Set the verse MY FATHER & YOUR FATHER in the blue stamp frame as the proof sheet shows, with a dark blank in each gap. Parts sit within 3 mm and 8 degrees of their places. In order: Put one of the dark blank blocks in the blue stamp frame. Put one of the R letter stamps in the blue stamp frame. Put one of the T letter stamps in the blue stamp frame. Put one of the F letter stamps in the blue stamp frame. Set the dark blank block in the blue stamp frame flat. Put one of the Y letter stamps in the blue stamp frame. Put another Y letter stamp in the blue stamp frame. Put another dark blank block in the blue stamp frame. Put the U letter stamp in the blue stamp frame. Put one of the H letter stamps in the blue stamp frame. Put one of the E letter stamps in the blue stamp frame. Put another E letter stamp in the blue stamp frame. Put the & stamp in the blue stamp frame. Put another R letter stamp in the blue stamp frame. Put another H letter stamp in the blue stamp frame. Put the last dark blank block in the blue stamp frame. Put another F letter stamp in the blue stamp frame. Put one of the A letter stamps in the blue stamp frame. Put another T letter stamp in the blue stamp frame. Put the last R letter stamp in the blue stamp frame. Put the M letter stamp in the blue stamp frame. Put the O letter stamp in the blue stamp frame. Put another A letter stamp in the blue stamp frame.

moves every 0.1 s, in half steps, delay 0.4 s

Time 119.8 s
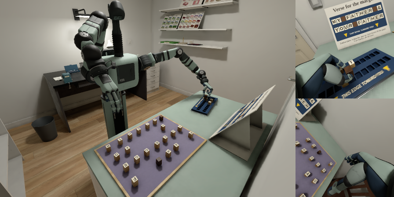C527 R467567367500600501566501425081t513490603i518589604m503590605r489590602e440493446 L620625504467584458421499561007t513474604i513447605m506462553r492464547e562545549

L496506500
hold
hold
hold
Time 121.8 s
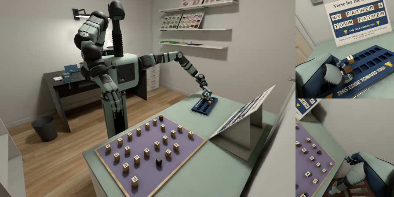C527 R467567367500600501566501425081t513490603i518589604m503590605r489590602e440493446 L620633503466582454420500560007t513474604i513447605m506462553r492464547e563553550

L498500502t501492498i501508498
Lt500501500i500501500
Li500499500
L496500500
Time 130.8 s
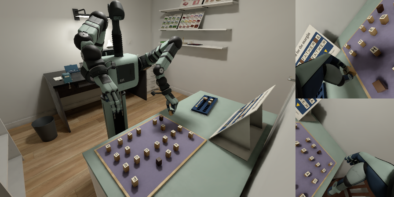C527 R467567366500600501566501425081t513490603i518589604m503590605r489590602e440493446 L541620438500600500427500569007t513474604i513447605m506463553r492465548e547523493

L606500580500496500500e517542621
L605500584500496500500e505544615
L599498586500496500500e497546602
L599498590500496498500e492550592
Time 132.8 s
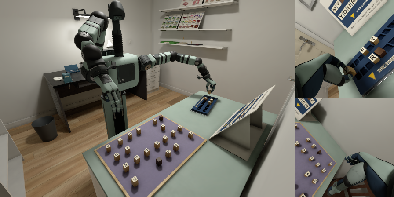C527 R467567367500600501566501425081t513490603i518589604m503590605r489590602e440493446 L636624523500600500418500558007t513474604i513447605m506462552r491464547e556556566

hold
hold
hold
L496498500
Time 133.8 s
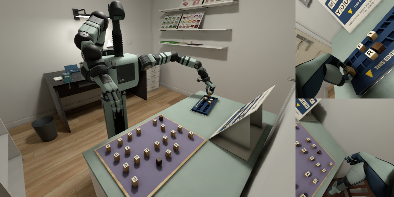C527 R468567367500600501566501425081t513490603i518589604m503590605r489590602e440493446 L636629523500600500418500558007t513474604i513447605m506462552r491464547e557556565

hold
L496498502
L498502504500502500500
L498504504500504500500
L498506504
L498506502
L496506500
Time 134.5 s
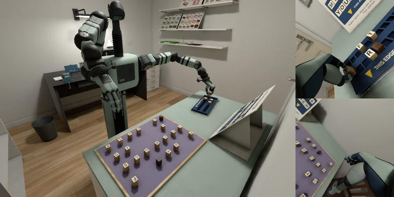C527 R467567367500600501566501425081t513490603i518589604m503590605r489590602e440493446 L636629523500600500418500558007t513474604i513447605m506462552r491464547e556557565

L496506500
L496508502
L498508502
L498506500
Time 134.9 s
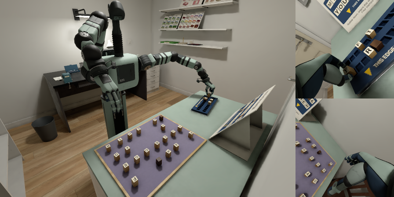C527 R467567367500600501566501425081t513490603i518589604m503590605r489590602e440493446 L636631524500600500419500559007t513474604i513447605m506462552r491464547e557556565

L496504500
hold
hold
hold
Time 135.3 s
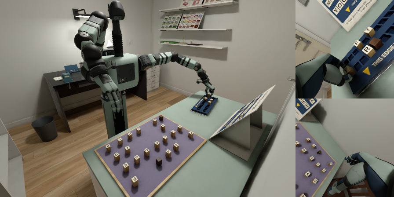C527 R467567367500600501566501425081t513490603i518589604m503590605r489590602e440493446 L636633524500600500419500559007t513474604i513447605m506462552r491464547e557557564

Lt500492498i501508498
L498500502t501500500i500501500
Lt500501500i500499500
L496498502
L496496500t500501500i500499500
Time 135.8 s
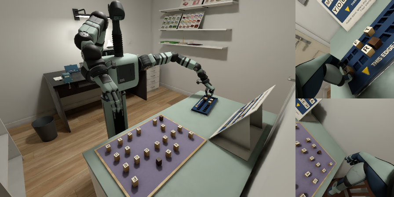C527 R467567367500600501566501425081t513490603i518589604m503590605r489590602e440493446 L636634524500600500419500559007t513474604i513447605m506462552r491464547e557557564

L496492500i500499500
L496482500t500503500i500497500
L494472499
L489460491m500501503r500501502
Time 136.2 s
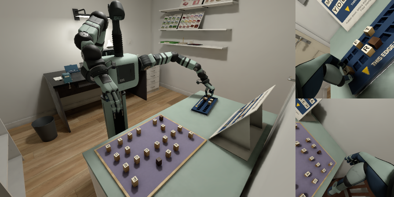C527 R467567367500600501566501425081t513490603i518589604m503590605r489590602e440493446 L636634524500600500419500559010t513476604i513445605m506462552r491464547e558557564

L482450480m500501505r501502505
L464454460500502500500t500504500i500496500r501502506
L445464437500504500500i500496500m499500505r500501505
L432478422m499500505r500500504
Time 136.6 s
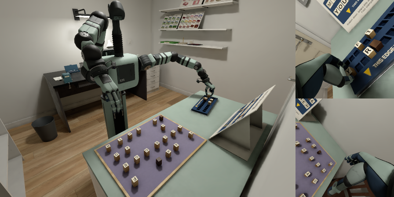C527 R467567367500600501566501425081t513490603i518589604m503590605r489590602e440493446 L636630524500600500419500559014t513479604i513443605m506462552r491464547e557557565

L429488416500502500500
L427496411500504500500m500500503
L425498411500504500500
L425498413500504500500
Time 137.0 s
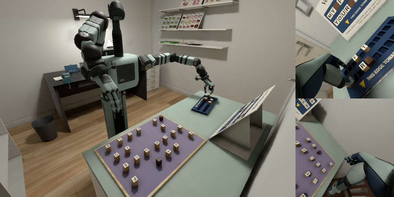C527 R467567367500600501566501425081t513490603i518589604m503590605r489590602e440493446 L628622513500600499420501560019t513482604i513439605m505463559r492467553e555558568

L427496411500504500500
L427496411500504500500
L427496411
L427498411498504500500
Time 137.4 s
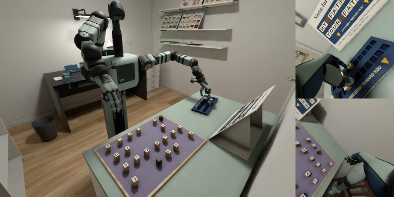C527 R467567366500600501566501425081t513490603i518589604m503590605r489590602e440493446 L613622495500600500422500562020t513483604i513438605m505463562r492466555e556554566

L427498413
L427496413500504500500
L427496411
L427498411500504500500e500476395
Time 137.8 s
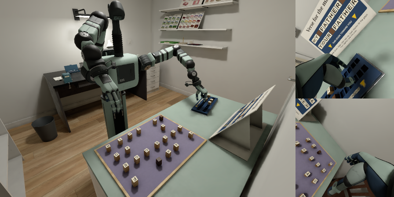C527 R467567367500600501566501425081t513490603i518589604m503590605r489590602e440493446 L598621476500600500423500564020t513483604i513438605m505463562r492466555e560543553

L427498411e494484397
L429496414500504500500
L427496411
L427498411498504500500
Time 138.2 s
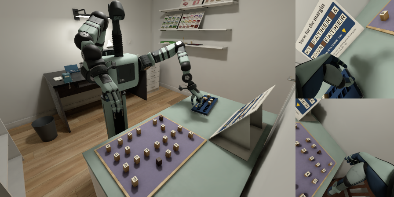C527 R467567367500600501566501425081t513490603i518589604m503590605r489590602e440493446 L583621457500600500425500566020t513483604i513438605m505463562r492466555e562534534

L429498412
L431498416500504500500
L433498420e459510413
L443498433500502500500
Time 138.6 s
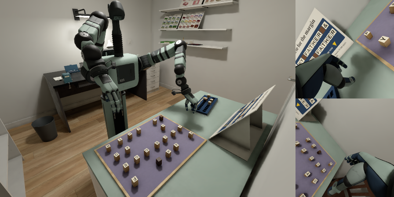C527 R467567366500600501566501425081t513490603i518589604m503590605r489590602e440493446 L568621438500600500427500568020t513483604i513438605m505463562r492466555e559530511

L458500447
L474500467
L484500484
L492500495
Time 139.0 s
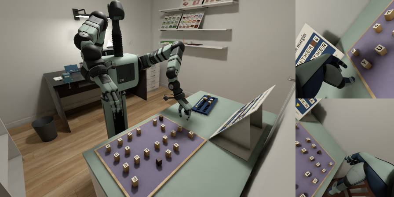C527 R467567366500600501566501425081t513490603i518589604m503590605r489590602e440493446 L553621420500600500428499570020t513483604i513438605m505463562r492466555e550530491

hold
L502498502500502500500
hold
hold
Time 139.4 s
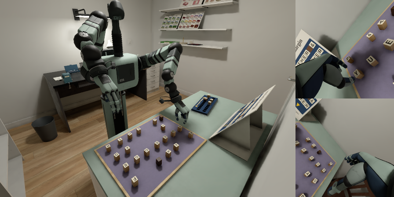C527 R467567366500600501566501425081t513490603i518589604m503590605r489590602e440493446 L548622413500600500428499570020t513483604i513438605m505463562r492466555e545532483

hold
hold
L500500504
L502500504
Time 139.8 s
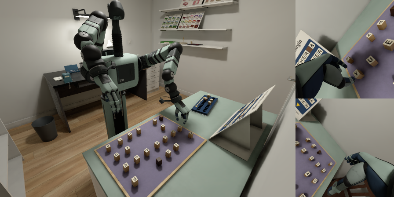C527 R467567366500600501566501425081t513490603i518589604m503590605r489590602e440493446 L548622413500600500429499570020t513483604i513438605m505463562r492466555e545532483

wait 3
L498512500
L496528500498502500500t500499500i500501500
L496540500t500496500i500505500m500500499
L496542500500502500500t500499500i500502500m500501500
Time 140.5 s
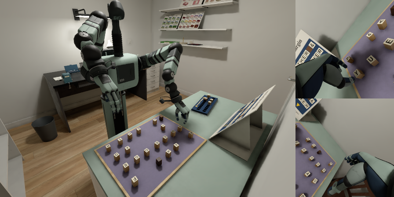C527 R467567366500600501566501425081t513490603i518589604m503590605r489590602e440493446 L549622414500600500429499570020t513483604i513438605m505463562r492466555e546532483

L498538500t500499500i500502500
L498528500t500493499i501507499m500500499r500500499
L498514502t500498500i500504500m500499500r500500501
L500506502t500497500i500505500r500500501
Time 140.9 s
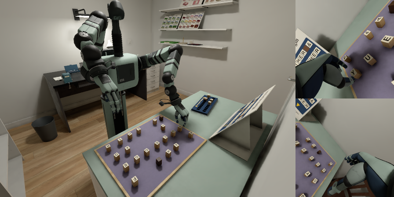C527 R467567366500600501566501425081t513490603i518589604m503590605r489590602e440493446 L548627413500600500430500571018t513482604i513439605m505463562r492466555e546535482

Lt500498500i500503500m500500501
Lt500497500i500503500
Lt499500500
Lt500494499i501508498m500500499r500500499
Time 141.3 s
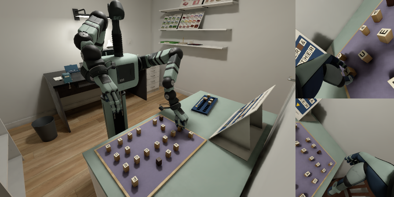C527 R467567366500600501566501425081t513490603i518589604m503590605r489590602e440493446 L548634413500600500430500571010t513477604i513445605m505464561r492466555e546539479

L498496502t501488496i502514495m500500497r500500497
L498488502t502484495i503516494
L500476504i502514494m500500497r500500497
L505460509t502483495i502515494m500500497
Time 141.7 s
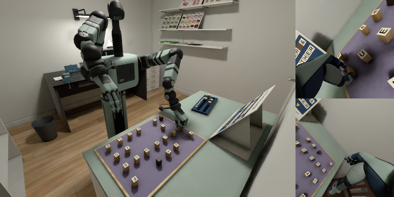C527 R467567366500600501566501425081t513490603i518589604m503590605r489590602e440493446 L548634413500600500430500571009t513477604i513447606m505463562r492466556e546539479

L510446515r500500498
L528444535m500500497r500500498e521468549
L548454556500498500500e535474568
L566470572m500500498r500500498e541484579
